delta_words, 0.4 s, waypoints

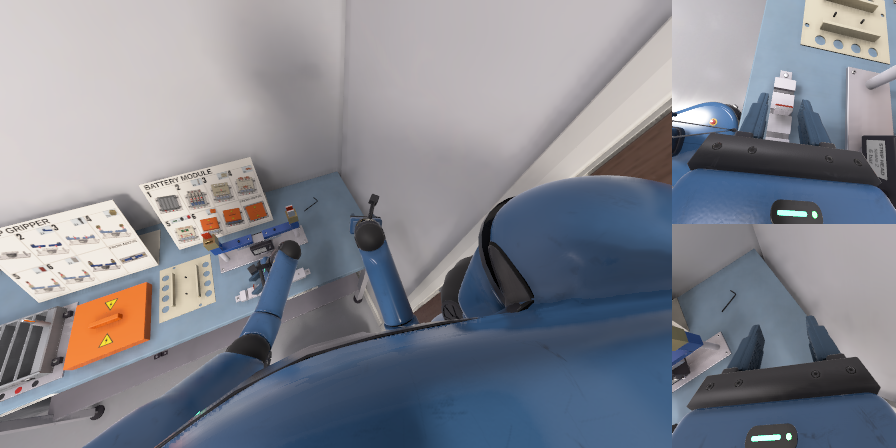R 94 646 454, 3 67 74, 100 0 -5, 60. L -301 821 272, -66 70 -28, -39 0 92, 43. Base. Camera 887, 0 83 55, 100 0 0

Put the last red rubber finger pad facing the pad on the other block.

R right 0 L left 5 down 24 near 1 tipaway 0 close 4 B500500500
